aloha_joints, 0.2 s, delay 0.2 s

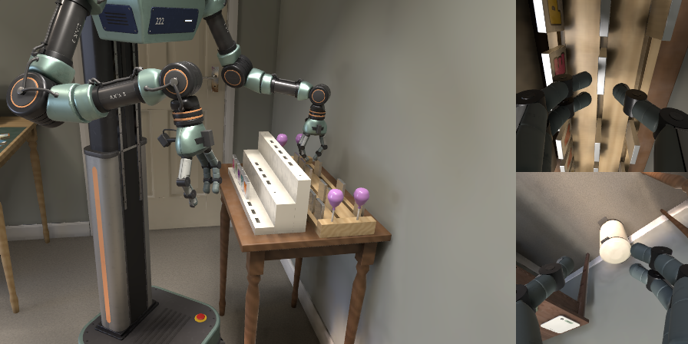R joints -8 32 120 30 -96 -75, 411 -338 265, 21 0 -98, 0 100 0, 56, tips 0 -37 145, 12 36 146, -12 36 146. L joints 8 25 76 25 -87 -150, 446 411 126, -3 -2 -100, 80 59 -3, 21, tips 0 20 146, 12 -18 147, -12 -18 147. Torso joints 928. Base. Camera 809 -1025 630, -34 86 -37, 92 39 6
[0.145, 0.429, 1.322, 0.441, -1.520, -2.611, 0.17, 0.000, 0.020, 0.146, 0.012, -0.018, 0.147, -0.012, -0.018, 0.147, -0.147, 0.563, 2.102, 0.525, -1.671, -1.300, 0.45, 0.000, -0.037, 0.145, 0.012, 0.036, 0.146, -0.012, 0.036, 0.146, 0.928, 0.000, 0.000, 0.000]

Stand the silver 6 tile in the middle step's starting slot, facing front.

[0.172, 0.387, 1.193, 0.402, -1.425, -2.643, 0.09, 0.000, 0.014, 0.146, 0.012, -0.013, 0.147, -0.012, -0.013, 0.147, -0.147, 0.564, 2.102, 0.526, -1.671, -1.300, 0.45, 0.000, -0.037, 0.145, 0.012, 0.037, 0.146, -0.012, 0.037, 0.146, 0.928, 0.000, 0.000, 0.000]
